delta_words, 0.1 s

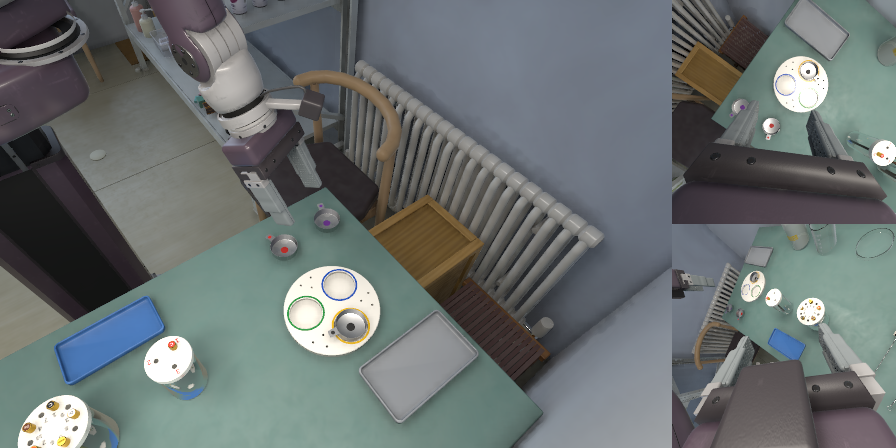R -413 372 126, 74 66 9, -23 38 -90, 94. L -47 434 375, 38 91 -18, -46 1 -89, 68. Camera 1476, 1 80 60, 100 -2 0

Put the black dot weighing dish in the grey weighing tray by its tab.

R left 1 tipaway 0 L left 2 down 10 near 21 ccw 6 tipleft 1 close 5
